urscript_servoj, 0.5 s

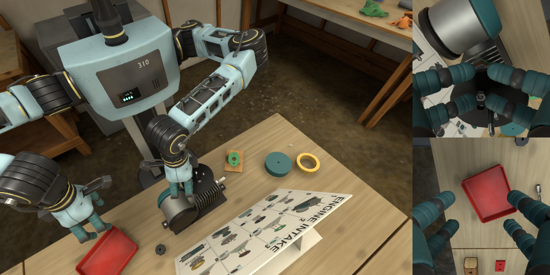R joints 127 66 -117 118 106 -89 49, 411 -264 216, 0 1 -100, 100 0 0, 54, tips 18 -35 131, 19 35 131, -19 34 131, -19 -35 131. L joints 105 10 -99 89 105 -84 47, 436 -32 180, 0 0 -100, -87 50 0, 10, tips 19 13 109, 19 -13 109, -19 -12 109, -19 12 109. Torso joints 653. Base. Camera 706 -87 723, -54 28 -79, 54 84 -7
servoj([2.2152, 1.1448, -2.0451, 2.0627, 1.8491, -1.5540, 0.8525]) # right
rq_move(133) # right
set_thumb([0.018, -0.035, 0.131]) # right
set_index([0.019, 0.035, 0.131]) # right
set_middle([-0.019, 0.034, 0.131]) # right
set_ring([-0.019, -0.035, 0.131]) # right
servoj([1.8313, 0.1801, -1.7365, 1.5513, 1.8299, -1.4616, 0.8163]) # left
rq_move(233) # left
set_thumb([0.019, 0.013, 0.109]) # left
set_index([0.019, -0.013, 0.109]) # left
set_middle([-0.019, -0.012, 0.109]) # left
set_ring([-0.019, 0.012, 0.109]) # left
set_torso([0.653])
set_base([0.000, 0.000, 0.0000])

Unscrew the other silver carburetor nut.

servoj([2.2147, 1.1456, -2.0457, 2.0630, 1.8478, -1.5534, 0.8519]) # right
rq_move(132) # right
set_middle([-0.019, 0.035, 0.131]) # right
servoj([1.8023, 0.2141, -1.7002, 1.6064, 1.7922, -1.4873, 0.2770]) # left
rq_move(237) # left
set_thumb([0.019, 0.012, 0.109]) # left
set_index([0.019, -0.012, 0.110]) # left
set_middle([-0.019, -0.012, 0.110]) # left
set_base([0.000, 0.000, 0.0001])
